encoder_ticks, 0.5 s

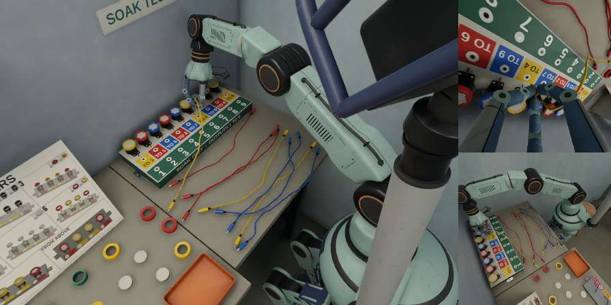R joints 12 51 38 21 89 -106, 620 -57 97, -8 34 -94, -1 94 34, 4, tips 0 -8 145, 11 6 146, -9 6 145. Torso joints 169. Base. Camera -1 489 781, 43 -49 -76, -77 -64 -3
2190,2629,2486,2283,3064,844,4,0,-8,145,11,6,146,-9,6,145,169,0,0,2048

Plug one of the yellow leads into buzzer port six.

2202,2688,2433,2322,3091,833,26,0,11,134,-25,-9,115,25,-8,116,169,0,0,2048
